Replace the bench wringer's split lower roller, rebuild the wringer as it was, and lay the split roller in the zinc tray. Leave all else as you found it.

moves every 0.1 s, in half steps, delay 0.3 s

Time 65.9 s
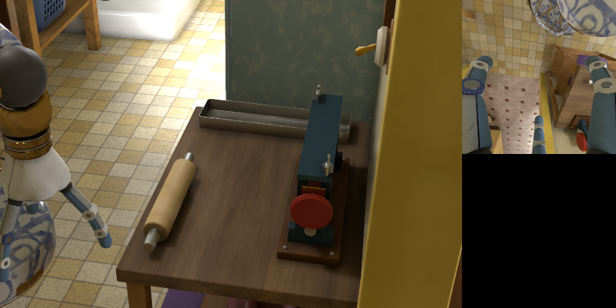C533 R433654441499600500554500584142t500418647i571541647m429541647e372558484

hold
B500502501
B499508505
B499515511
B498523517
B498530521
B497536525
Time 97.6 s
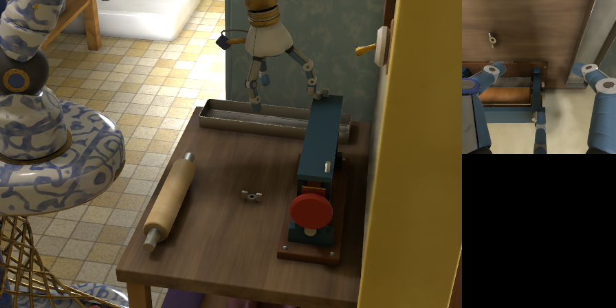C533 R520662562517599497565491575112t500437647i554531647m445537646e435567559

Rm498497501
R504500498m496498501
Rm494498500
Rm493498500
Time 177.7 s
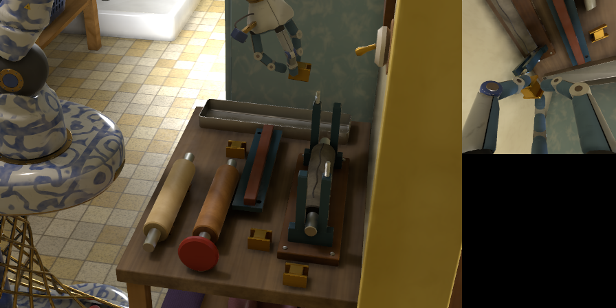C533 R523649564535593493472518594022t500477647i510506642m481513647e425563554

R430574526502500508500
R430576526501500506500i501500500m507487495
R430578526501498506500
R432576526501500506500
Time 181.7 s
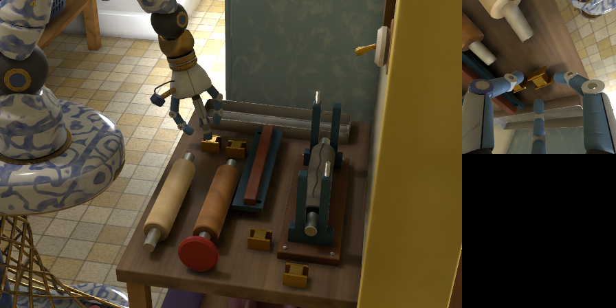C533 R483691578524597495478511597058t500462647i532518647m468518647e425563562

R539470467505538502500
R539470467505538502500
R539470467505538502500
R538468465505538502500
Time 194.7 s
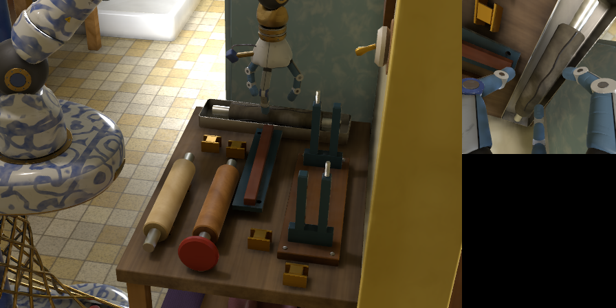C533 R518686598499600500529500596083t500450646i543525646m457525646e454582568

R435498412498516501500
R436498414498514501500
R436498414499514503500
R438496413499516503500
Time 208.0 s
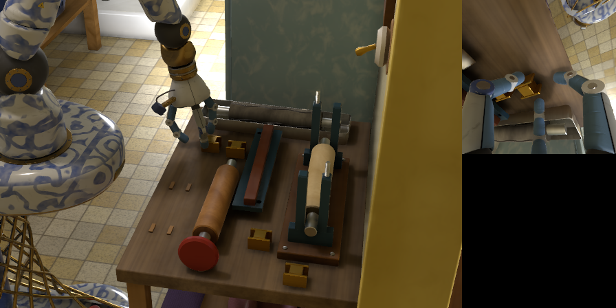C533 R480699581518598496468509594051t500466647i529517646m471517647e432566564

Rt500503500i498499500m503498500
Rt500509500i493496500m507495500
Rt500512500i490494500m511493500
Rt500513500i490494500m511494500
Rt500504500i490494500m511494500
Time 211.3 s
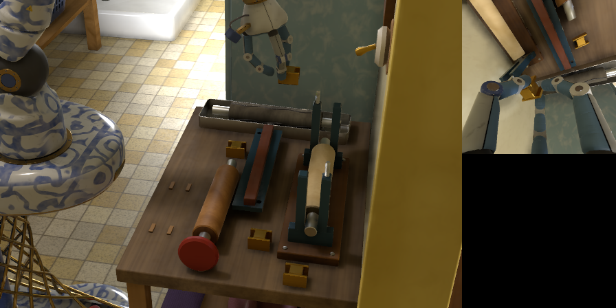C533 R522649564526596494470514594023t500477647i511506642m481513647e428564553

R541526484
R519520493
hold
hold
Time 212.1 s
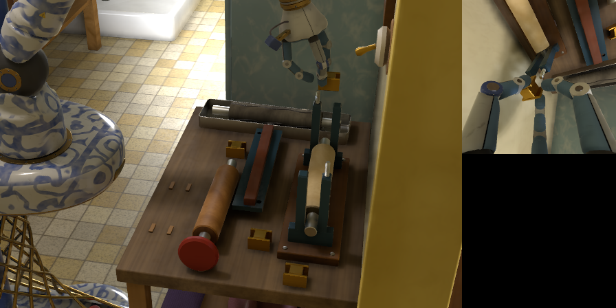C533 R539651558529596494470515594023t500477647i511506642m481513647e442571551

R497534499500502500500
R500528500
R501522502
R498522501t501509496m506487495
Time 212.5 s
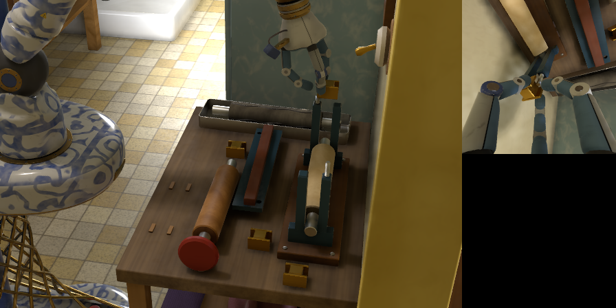C533 R539656557528596493472515595023t500477647i511506642m481513647e443572552

R498524501499500498500
R500536500498500496500
R500550500499500494500
R499556498499500494500
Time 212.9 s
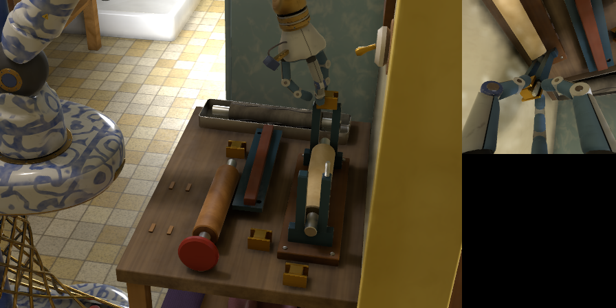C533 R539662557528596493472515595023t500477647i511506642m480513647e445573552

R499556498499500494500
R500556500499500494500
R500552500499500494500
R500540500
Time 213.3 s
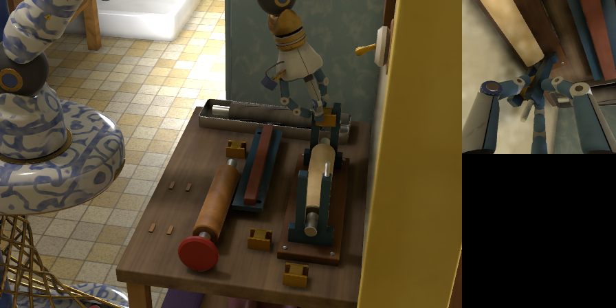C533 R539672557532594492473517595023t500477647i511506642m480513647e447574552

R500526500
R500512500
R500504500
hold
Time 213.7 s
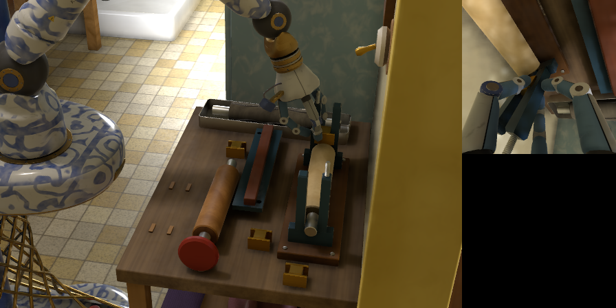C533 R539682558535593492473518595023t500477647i511506642m480513647e450577554

hold
Rt501507497m506493497
Rt500502499m502497499
Rt500499500m499500500
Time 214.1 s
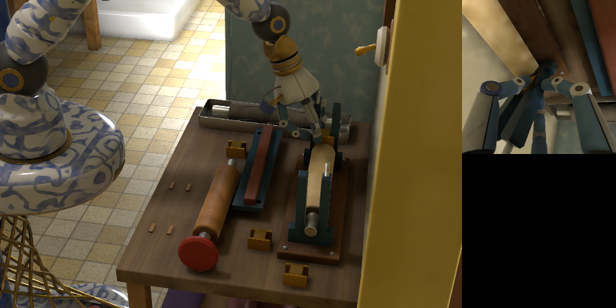C533 R539683558535593492473518595023t500477647i511506642m480513647e451577554

Rt500499500i501501500m499500500
Rt500498500i502501500m498500500
Rt500498500i503502501m498500500
Rt500494500i508504502m495502500
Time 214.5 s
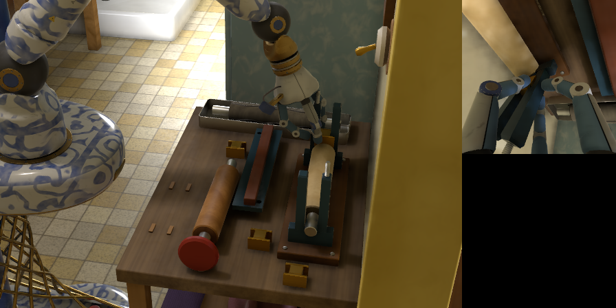C533 R539683558535593492473518595025t500476647i511506642m479514647e451577554

Rt500492500i513507503m492503500
Rt500494500i513507503m494502500
hold
Ri505503501m499500499
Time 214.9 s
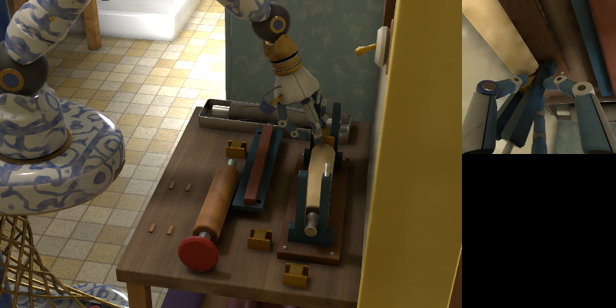C533 R539683558535593492473518595034t500471647i516509644m476515647e451577554

Ri503502501
R500496500
R500472500
R502440499
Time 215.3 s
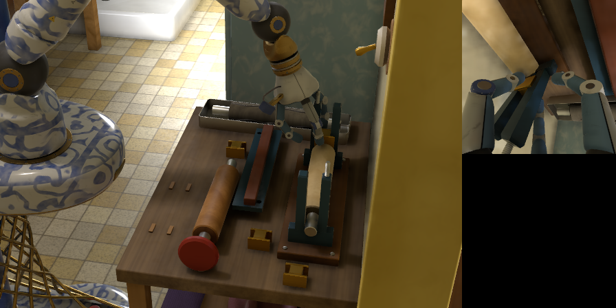C533 R539683558535593492473518595048t500467647i527515646m471516647e451577554

R499412498
R498400496
R497394490
R494400476499500503500t500499500i501501500
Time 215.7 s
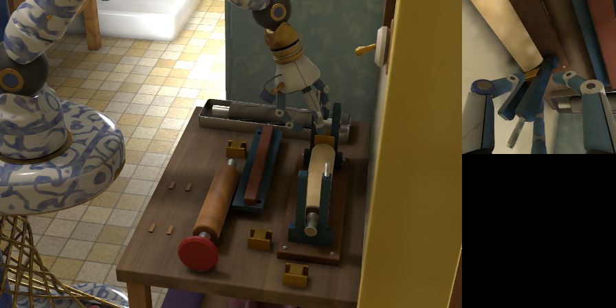C533 R539675557535593492473518595050t500467647i528516647m471516646e448575553

R488426446501500506500
R482456415504500512500
R477480397503498514500
R474492396502498513500
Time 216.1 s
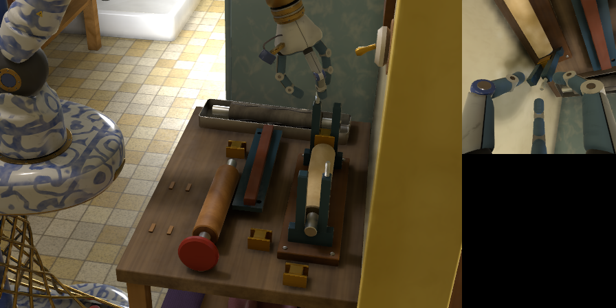C533 R538653554534594492473518595050t500467647i528517647m471517646e440570551

R473498395502500513500
R473500395502500513500
R475502394502500513500
R475500394502500513500
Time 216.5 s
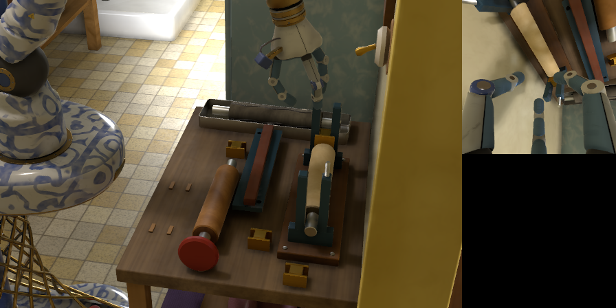C533 R533649533526596494471514595051t500466647i529517647m471516646e438569543

R473498395502500513500
R473500395501500511500
R473500395501500511500
R474502396502500513500
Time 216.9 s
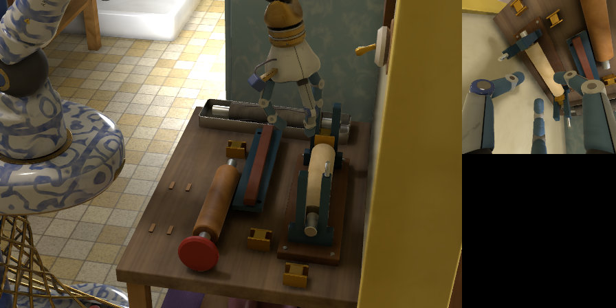C533 R527649510517599496470509595051t500466647i529517647m471516646e439571535

R476516400502500513500
R478536408502500513500
R485566436
R492592466
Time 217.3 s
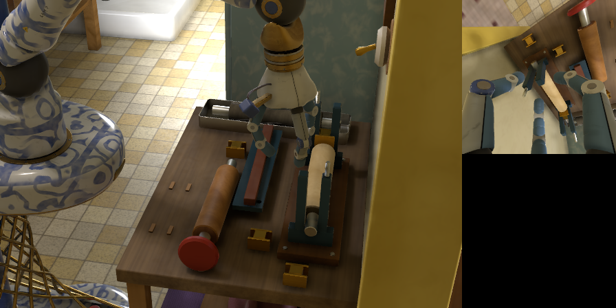C533 R521650488508600498469504595051t500466647i529517647m471516646e442577525

R496604488
R498608496
R500606500e521526492
R498600501e523528493
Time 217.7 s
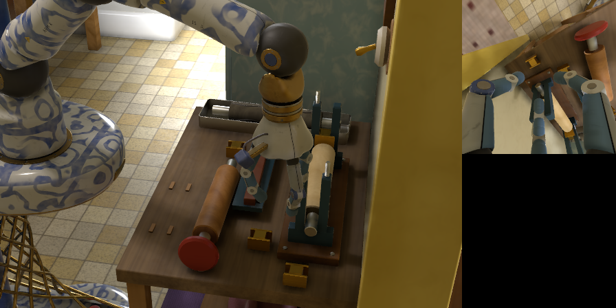C533 R518666476504600499468502595051t500466647i529517647m471516646e446584516

R501580502
R500556500
R500530500
hold
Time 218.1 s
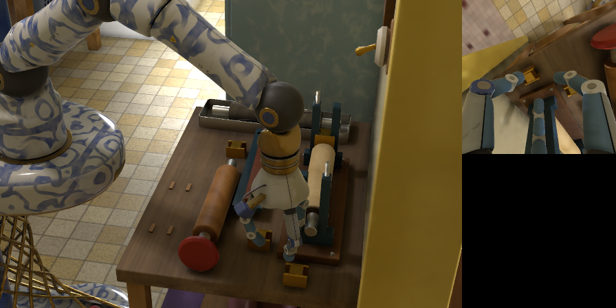C533 R518688476504600499469502595051t500466647i529517647m471516646e450590514

hold
hold
R500508500
R501516502502502499500
R503522501
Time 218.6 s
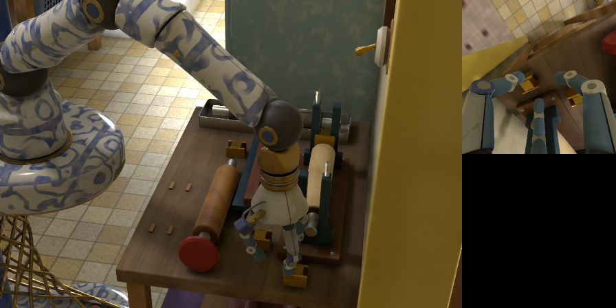C533 R518693476504600499469503595051t500466647i529517647m471516646e452593513

R502522499
R500522500
R500518500
R500510500
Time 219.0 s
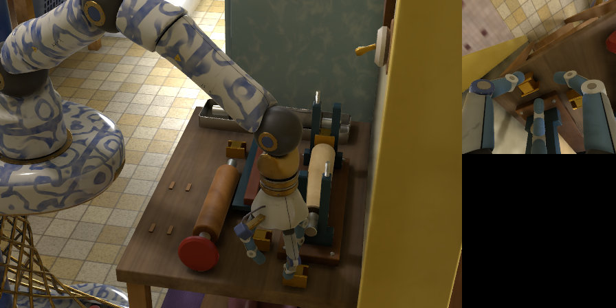C533 R518696476504600499470502595051t500466647i529517647m471516646e453594512

R500504500
hold
Rt500506500i495497500m504498501
Rt500512500i490494500m509495501
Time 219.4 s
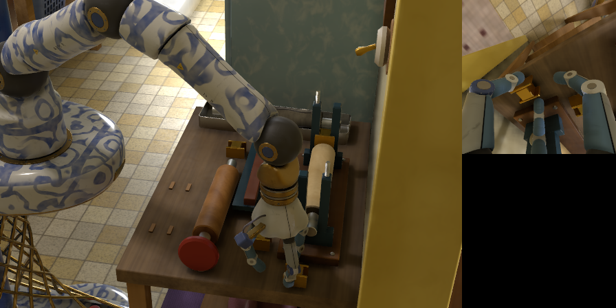C533 R518700476504600499469502595051t500466647i529517647m471516646e454596511

Rt500513500i489494500m510494500
Rt500513500i489493500m512493500
Rt500502499i494496499m505497499
Rt500504497i497498497m506495496
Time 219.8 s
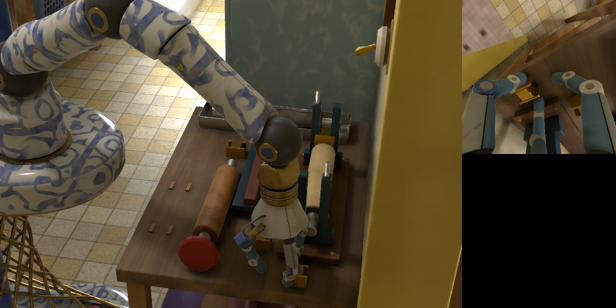C533 R518700476504600499469502595042t500472647i525515647m474515647e454596511

Rt500507496i495497496m509492494
Rt500510495i495497496m509492494
Rt500511496i495497497m509491495
Ri497498499m508490496
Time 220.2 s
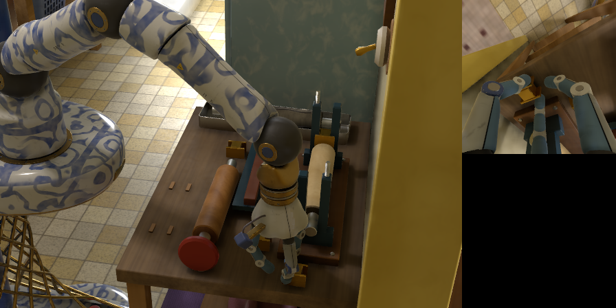C533 R518700476504600499470502595028t500476647i515509646m480513648e454596511

Rt500509497m508488496
hold
hold
R500488500
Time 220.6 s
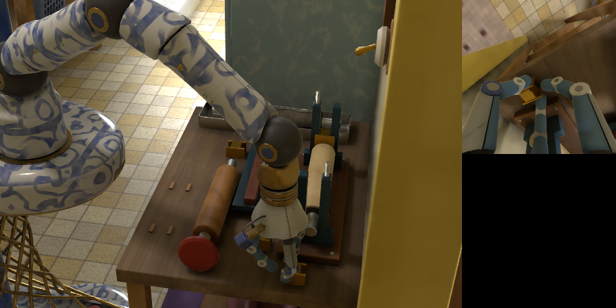C533 R518700476504600499469502595022t500478646i510506642m482515646e454596511

R500476500m507487495
R498464501
R499454503
R501436506499500498500
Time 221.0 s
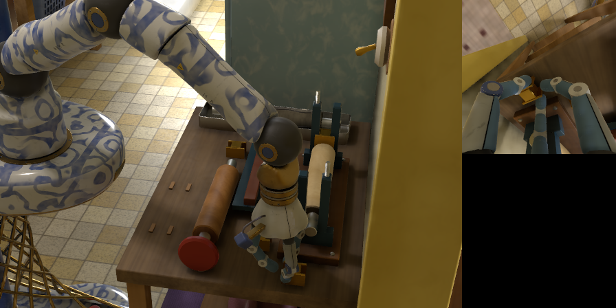C533 R518700476504600499469502595022t500478647i510505642m482514647e453596511

R505416511498500496500
R505404515499498494500
R506402517499498494500
R505400518499500494500
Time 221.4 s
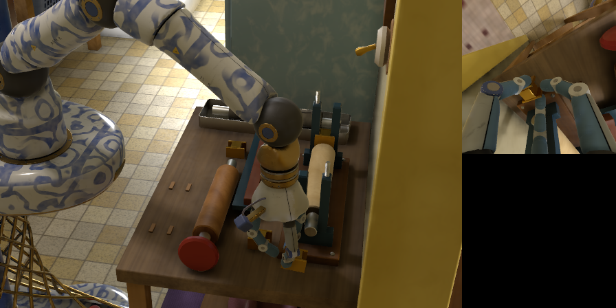C533 R518690477505600499470502595022t500478647i510505642m481514647e451591513

R507402519499500494500m507487495
R510402524499500494500
R513408534499498494500
R519430551499498494500
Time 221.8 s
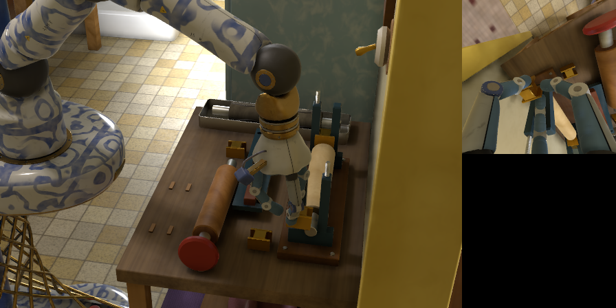C533 R520669480509600498469505595022t500478647i510505642m481514647e445583518

R524456564500500496500
R523488558501500497500
R516506541501500497500
R508510521m506487495
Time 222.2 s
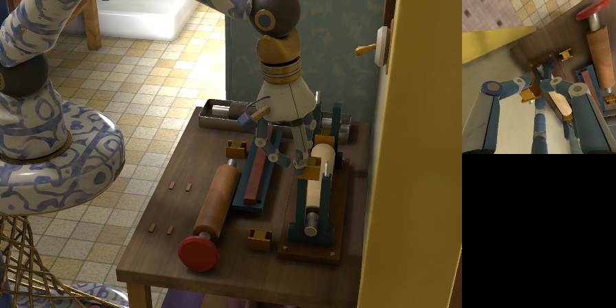C533 R523651487514599497469508595022t500478647i510505642m481513647e441577524

hold
hold
hold
hold
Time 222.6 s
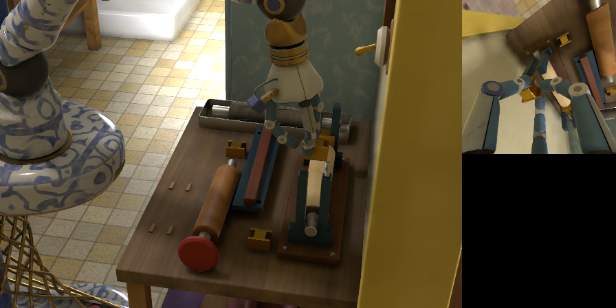C533 R527650496516599497469508595022t500478647i510505642m480513647e441575527

R499510498500494500500
R498520496501492502500
R498530496501494502500
R500534500
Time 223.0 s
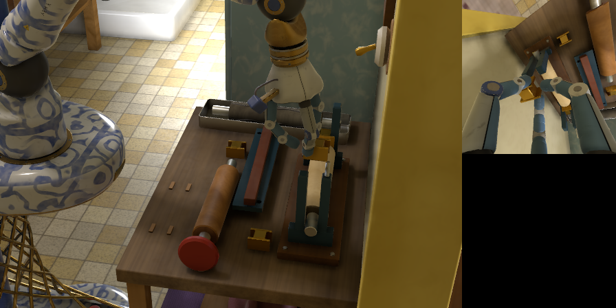C533 R527650497516599497469508595022t500478647i510505642m479513647e441575527

R498530501
R500524500
R500520500
R500522500
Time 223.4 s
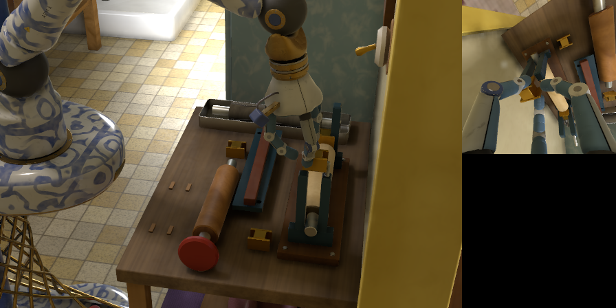C533 R526656496515599498465507593022t500478647i510505642m479513647e442577526

R500536500
R500548500
R500556500
R500558500
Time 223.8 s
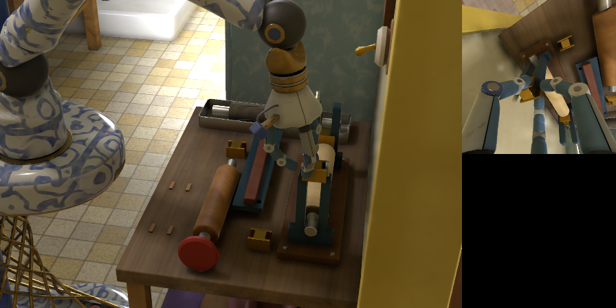C533 R526662496515599498465507593022t500478647i510505642m479512647e443578525

R500556500
R500550500
R500538500e513510500
R500526500e510508502
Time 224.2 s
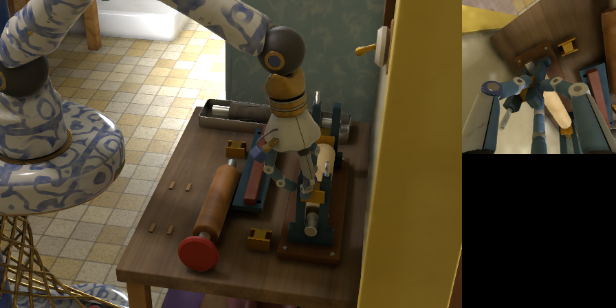C533 R527673496515599498465507593022t500478647i510505642m479512647e446581523

R500512500e504504500
hold
hold
hold
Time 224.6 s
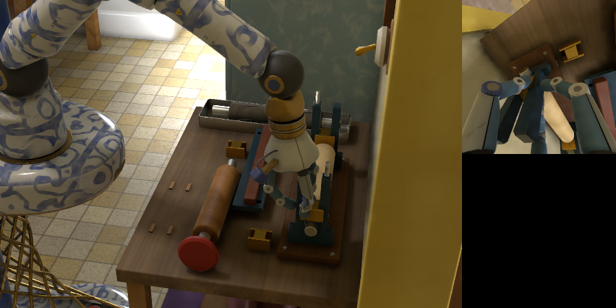C533 R527682496515599498465507593022t500478647i510505642m479512647e449583523

Rt500505498m504494498
Rt500501500m501500500
Rt500499500i501501500m499500500
Rt500498500i502501500m499500500
Rt500498499i503502500m498500499
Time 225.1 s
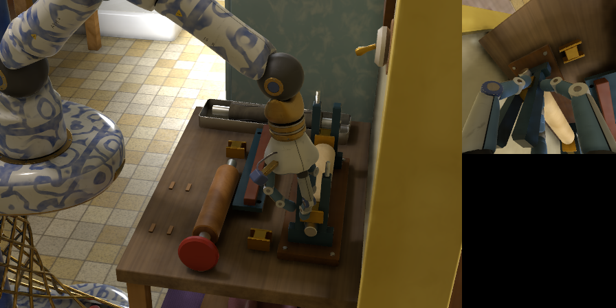C533 R527683496515599498465507593023t500478647i510505642m479513647e449583523

Rt500497500m497501500
Rt500492499i512507502m492503499
Rt500492500i514508504
Ri513508504m497502500
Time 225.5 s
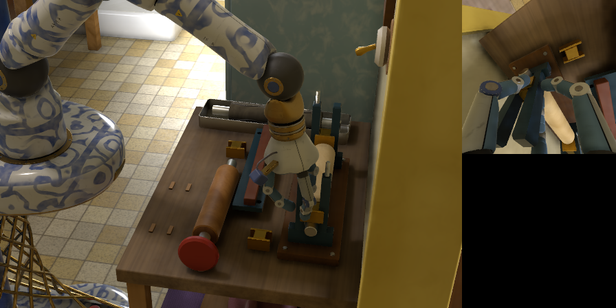C533 R527683496515599498465507593027t500475647i511506642m477514647e449583523

Rt500498500i508505502
R498484501m501500500
R496456502i502501500
R488450506501508502500t500495500i506503500m496502500
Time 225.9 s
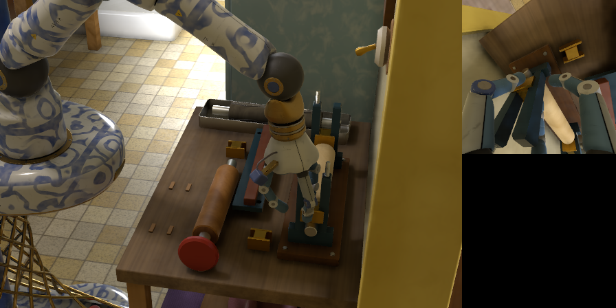C533 R527683496515599498465507593046t500467647i524514646m471517647e449583523

R477470512504520503500t500489500i510506500m491505500
R467494519504530503500t500485500i514508500m486508500
R460506523503534505500t500487500i512507500m488507500
R455508525503536505500i508505500
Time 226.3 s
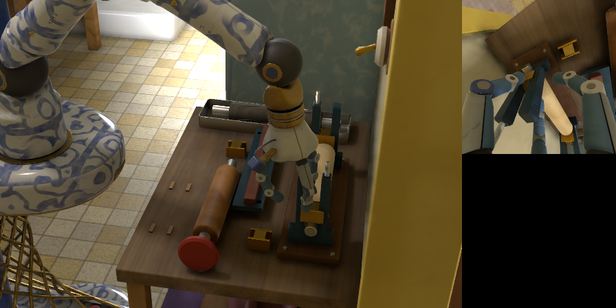C533 R525676497515599498467507594051t500466647i528516646m471517647e446580524

R454510524505538504500
R455510525505538504500
R455510525504536507500
R456510524504536507500
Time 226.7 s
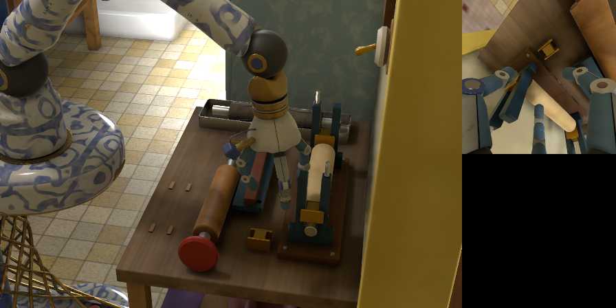C533 R517676501512599497490504599082t500450647i542524646m458525647e442575529

R455510523505536506500
R454508524505536504500
R454508524503536505500
R455508525503536505500
